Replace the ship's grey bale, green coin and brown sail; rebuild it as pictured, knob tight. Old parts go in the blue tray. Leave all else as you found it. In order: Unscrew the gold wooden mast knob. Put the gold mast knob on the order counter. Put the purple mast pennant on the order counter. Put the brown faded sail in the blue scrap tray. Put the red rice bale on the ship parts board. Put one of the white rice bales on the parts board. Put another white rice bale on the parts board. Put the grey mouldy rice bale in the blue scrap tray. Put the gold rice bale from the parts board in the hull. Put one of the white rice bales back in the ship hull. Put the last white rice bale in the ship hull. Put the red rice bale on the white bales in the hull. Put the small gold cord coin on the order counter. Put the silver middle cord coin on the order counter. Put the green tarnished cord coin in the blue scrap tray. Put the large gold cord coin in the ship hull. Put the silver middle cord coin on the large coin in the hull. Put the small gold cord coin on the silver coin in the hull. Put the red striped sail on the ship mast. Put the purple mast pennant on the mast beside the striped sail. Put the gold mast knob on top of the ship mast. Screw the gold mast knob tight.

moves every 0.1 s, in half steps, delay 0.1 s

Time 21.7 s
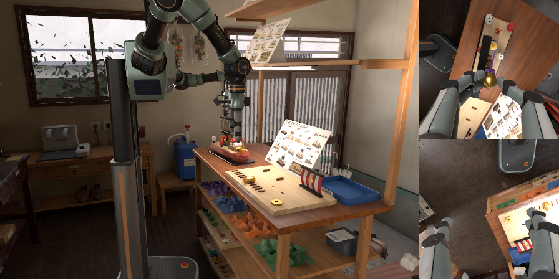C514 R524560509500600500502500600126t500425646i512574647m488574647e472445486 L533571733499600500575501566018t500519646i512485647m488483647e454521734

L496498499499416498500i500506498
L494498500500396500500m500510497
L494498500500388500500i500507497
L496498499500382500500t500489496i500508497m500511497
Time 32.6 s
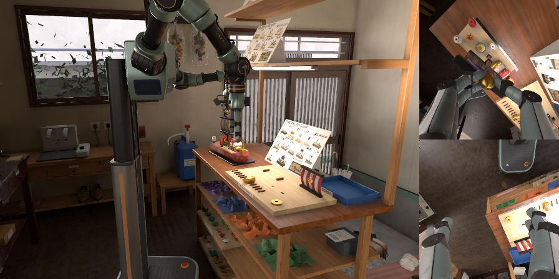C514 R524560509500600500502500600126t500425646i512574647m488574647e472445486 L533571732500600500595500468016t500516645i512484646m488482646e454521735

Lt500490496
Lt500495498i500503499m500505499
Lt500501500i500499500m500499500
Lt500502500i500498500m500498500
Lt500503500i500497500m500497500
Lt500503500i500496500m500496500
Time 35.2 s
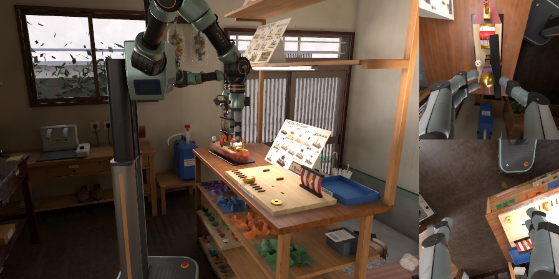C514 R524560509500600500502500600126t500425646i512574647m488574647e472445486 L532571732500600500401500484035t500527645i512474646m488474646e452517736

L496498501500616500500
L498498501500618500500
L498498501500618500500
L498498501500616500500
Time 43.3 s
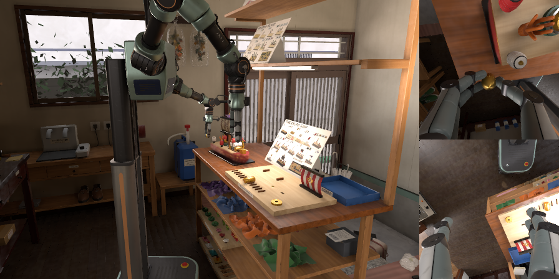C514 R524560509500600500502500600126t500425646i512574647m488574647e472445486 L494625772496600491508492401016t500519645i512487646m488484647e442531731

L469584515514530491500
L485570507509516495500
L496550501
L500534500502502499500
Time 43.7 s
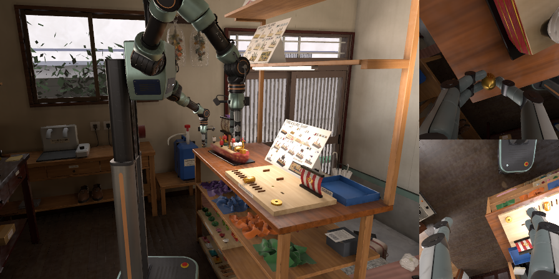C514 R523560509500600500502500600126t500425646i512574647m488574647e472445486 L489642775501600500489500401016t500519645i512487646m488484647e445541724

L499516498
hold
hold
hold
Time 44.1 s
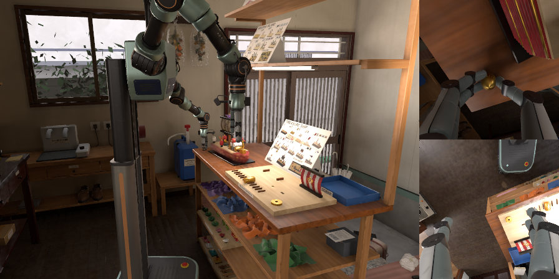C514 R524560509500600500502500600126t500425646i512574647m488574647e472445486 L489646775501600500489500401016t500519645i512487646m488484647e447543723

Lt500491497i500505498m500508497
Lt500497499i500502499m500503499
Lt500501500i500499500m500499500
Lt500502500i500498500m500498500
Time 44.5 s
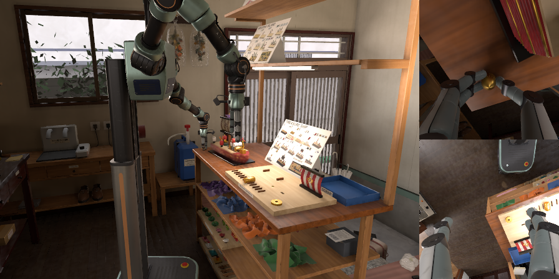C514 R524560509500600500502500600126t500425646i512574647m488574647e472445486 L489646775501600500489500401017t500519645i512487646m488483647e447543723

Lt500503500i500497500m500497500
Lt500504500i500496500m500496500
Lt500512500i500484500m500488500
Lt500514500i500482500m500485500
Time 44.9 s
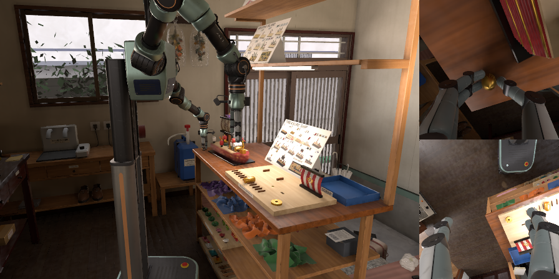C514 R524560509500600500502500600126t500425646i512574647m488574647e472445486 L489646775501600500489500401025t500523645i512483647m488480647e447543723

Lt500510500
hold
hold
hold
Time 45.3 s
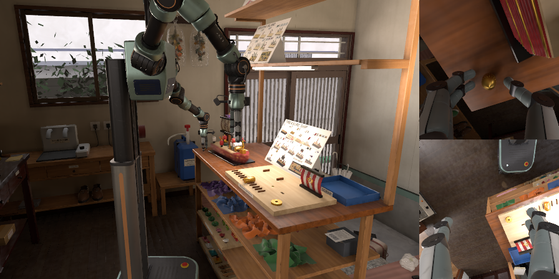C514 R524560509500600500502500600126t500425646i512574647m488574647e472445486 L489646775501600500489500401052t500535645i512467647m488466647e447543723

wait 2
L499494498
L500474500
L498450501500506500500
L500434500496526506500
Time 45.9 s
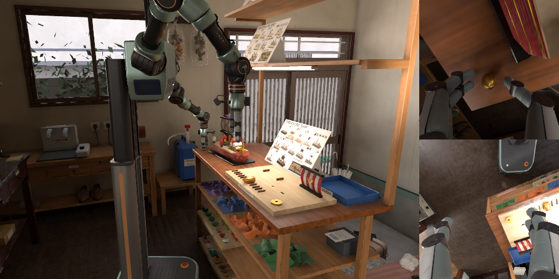C514 R524560509500600500502500600126t500425646i512574647m488574647e472445486 L489642775501600500488500401052t500535645i512466647m488466647e443539726

L504432501491550510500
L513430506489564510500
L519432506486570509500
L523432505485572507500
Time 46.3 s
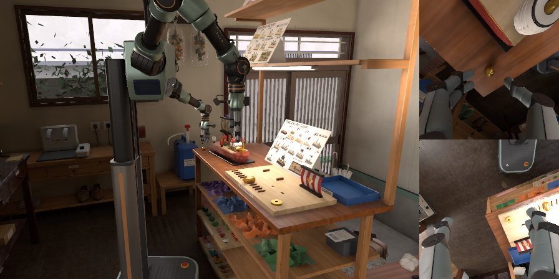C514 R523560509500600500502500600126t500425646i512574647m488574647e472445486 L491628776494600495453493412052t500535645i512466647m488466647e445532730

L524430502485574505500
L524430496484574503500
L525430494484574501500
L528430489483572499500
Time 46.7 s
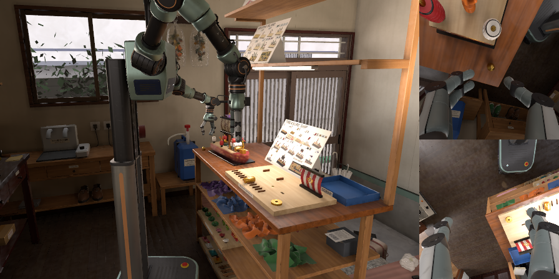C514 R524560509500600500502500600126t500425646i512574647m488574647e472445486 L496614776486598490415483449052t500535645i512466647m488466647e450528732

L528430484483572499500
L529432480484574497500
L530432475484574495500
L528434471483572493500
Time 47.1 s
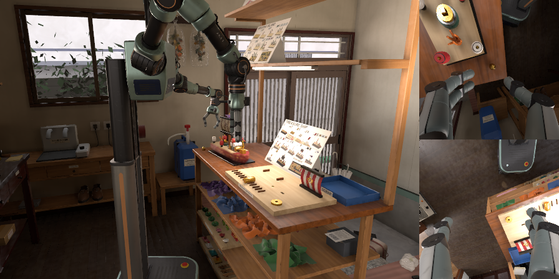C514 R524560509500600500502500600126t500425646i512574647m488574647e472445486 L503600773481597487402481502052t500535645i512466647m488466647e452524734

L528434470482572491500
L527436468484572491500
L528438465484572491500
L530438463484574489500
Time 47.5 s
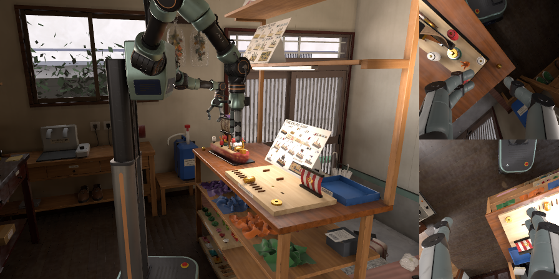C514 R524560509500600500502500600126t500425646i512574647m488574647e472445486 L509587767479597486416490553052t500535645i512466647m488466647e453520735

L529440461485572488500
L528442457487574486500
L527444455487574486500
L527446455489572485500
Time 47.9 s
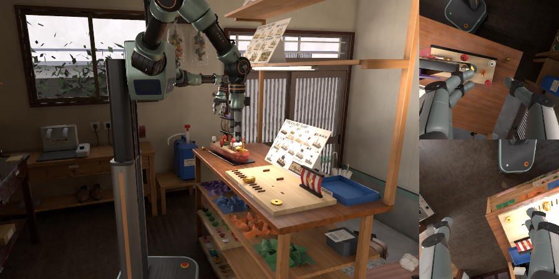C514 R524560509500600500502500600126t500425646i512574647m488574647e472445486 L516575759481597487455503589052t500535645i512466647m488466647e453515737

L527448455491572486500
L526450453491574486500
L527456449492572484500
L527460449494572483500
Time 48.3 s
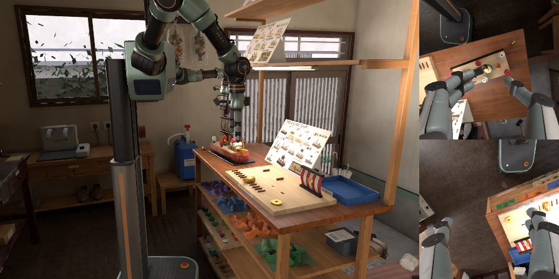C514 R524560509500600500502500600126t500425646i512574647m488574647e472445486 L523565749484598490507512599052t500535645i512466647m488466647e454513737

L526464447497574484500
L526474447499574485500
L526488447501574485500
L520508453501572485500
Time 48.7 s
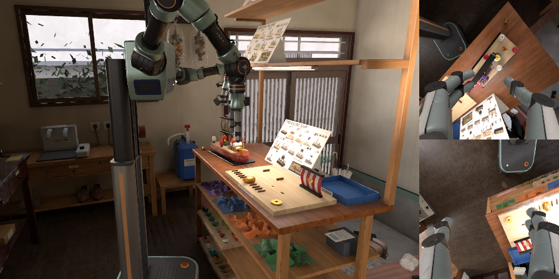C514 R524560509500600500502500600126t500425646i512574647m488574647e472445486 L529559738491599495559509581052t500535645i512466647m488466647e456516736

L514526466502566487500
L506532479504554488500
L501528489503538491500
L497514497503520495500
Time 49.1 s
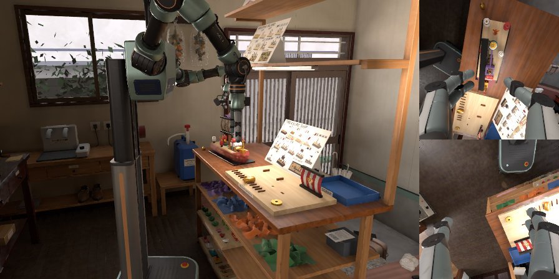C514 R524560509500600500502500600126t500425646i512574647m488574647e472445486 L532564732499600499588501548052t500535645i512466647m488466647e453516736

hold
hold
hold
L495522497500498500500
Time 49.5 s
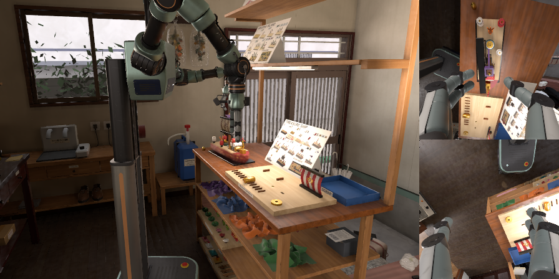C514 R524560509500600500502500600126t500425646i512574647m488574647e472445486 L533565732500600500590500543052t500535645i512466647m488466647e453516737

L495544497
L495552497500498500500
L496544499
L496528499
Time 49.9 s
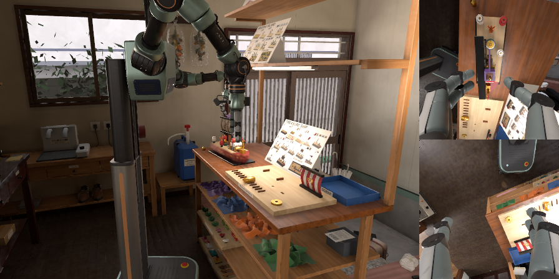C514 R524560509500600500502500600126t500425646i512574647m488574647e472445486 L532574732500600500590500544052t500535645i512466647m488466647e452522735

L497508499500500500500
hold
hold
Lt500496500i500504500m500505500
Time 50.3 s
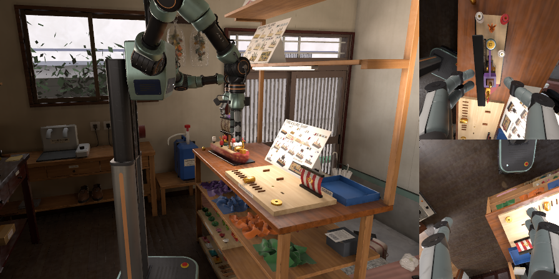C514 R524560509500600500502500600126t500425646i512574647m488574647e472445486 L532577732500600500590500544052t500535645i512466647m488466647e453523734

Lt500495500i500505500
Li500505500m500505500
Lt500495500i500505500m500506500
Lt500495500i500505500m500506500
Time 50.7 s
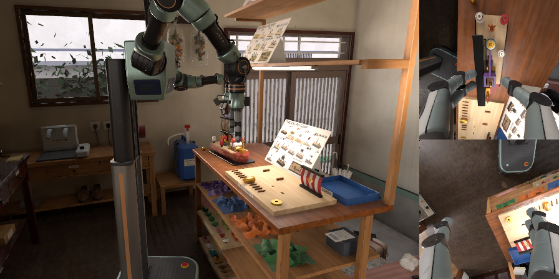C514 R524560509500600500502500600126t500425646i512574647m488574647e472445486 L532577732500600500590500544042t500530645i512471647m488471647e453523734

Lt500495500i500505500m500506500
Lt500495500i500505500m500506500
Lt500495500i500505500m500506500
Lt500495500i500505500m500506500
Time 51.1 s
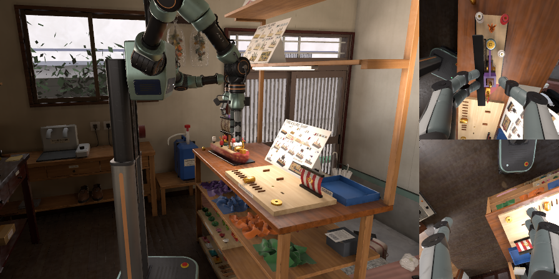C514 R524560509500600500502500600126t500425646i512574647m488574647e472445486 L532577732500600500590500544029t500524645i512477647m488478647e453523734

Lt500495500i500505500m500506500
Lt500495500i500505500m500506500
Lt500495500i500505500m500506500
Lt500495500i500505500m500506500
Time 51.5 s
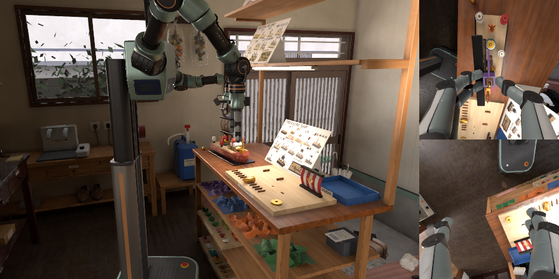C514 R524560509500600500502500600126t500425646i512574647m488574647e472445486 L532577732500600500590500544019t500519646i512482647m488484647e453523734

Lt500499500i500501500m500502499
Lt500495498i500503499m500505498
Lt500491496i500506497m500507496
Lt500488495i500508497m500509496
hold
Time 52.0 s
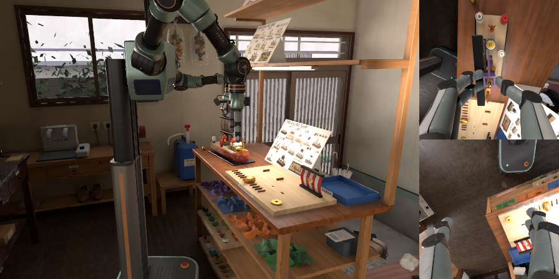C514 R524560509500600500502500600126t500425646i512574647m488574647e472445486 L532577732500600500590500544017t500518645i512483646m488485647e453523734

Li500508497m500509497
hold
L497494499
L497478499
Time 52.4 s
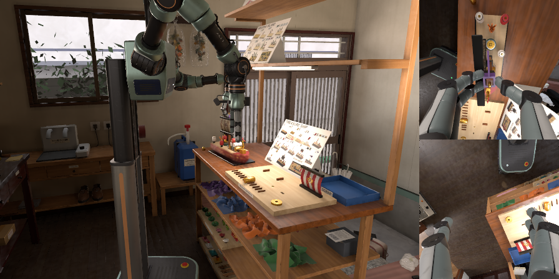C514 R524560509500600500502500600126t500425646i512574647m488574647e472445486 L532576732500600500590500544016t500517645i512484646m488485647e453523734

L497458499
L496446495
L495450485
L495468460501500497500
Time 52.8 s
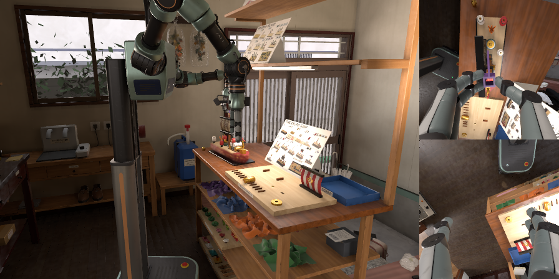C514 R524560509500600500502500600126t500425646i512574647m488574647e472445486 L532567731500600500590500544016t500517645i512484646m488485647e453517736

L497494434503500495500
L497520415504500492500
L496536402
L496550406503500495500
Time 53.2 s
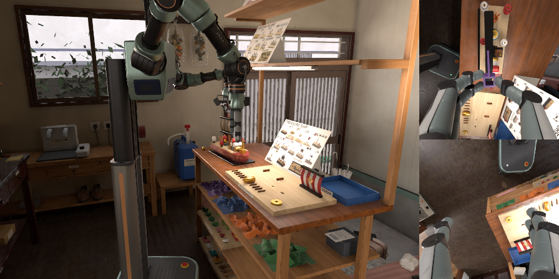C514 R524560509500600500502500600126t500425646i512574647m488574647e472445486 L532570714504600502590495544016t500517645i512484646m488485647e454527732

L497560410
L497568421501500497500
L496574425
L495578430
